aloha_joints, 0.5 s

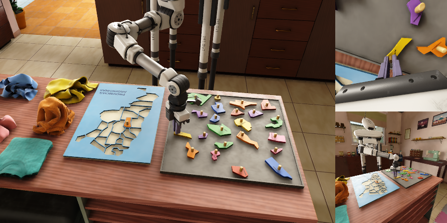R joints 19 96 -102 95 -85 77 -69, 719 245 813, 0 0 -100, 59 80 0, 9. Torso joints 603. Base. Camera 1524 566 1631, -70 -32 -64, -41 91 1
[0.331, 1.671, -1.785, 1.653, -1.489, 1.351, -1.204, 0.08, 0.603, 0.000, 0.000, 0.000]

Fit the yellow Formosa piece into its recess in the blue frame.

[0.425, 1.722, -1.735, 1.624, -1.432, 1.400, -1.281, 0.00, 0.603, 0.000, 0.000, 0.000]
